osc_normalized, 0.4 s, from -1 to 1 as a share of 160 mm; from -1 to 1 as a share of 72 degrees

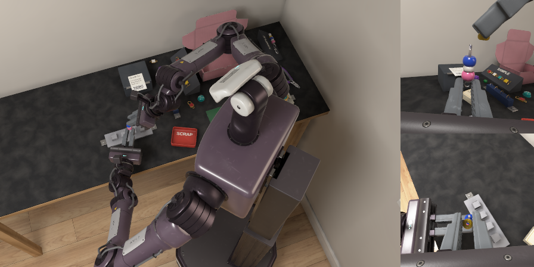R 471 -25 224, 60 29 -74, 44 -90 1, 14. L 482 -14 142, 42 -91 4, -91 -42 0, 11. Base. Camera -70 465 1521, 21 -39 -90, -87 -50 2

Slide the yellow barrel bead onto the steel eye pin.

[0.061, 0.018, -0.013, 0.000, 0.000, 0.000, 0.81, 0.000, 0.000, 0.000, 0.000, 0.000, 0.000, 1.00, 0.000, 0.000, 0.000]
